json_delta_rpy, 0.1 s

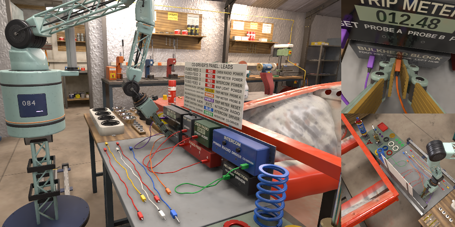R 308 668 64, 1 60 -80, 100 -1 0, 11. Camera 1513 123 483, -88 42 -23, 42 91 1

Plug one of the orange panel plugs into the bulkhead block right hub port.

{"arm": {"rotation": {"roll": -0.1, "pitch": 0.1, "yaw": 0.0}, "grip": 0.12}}
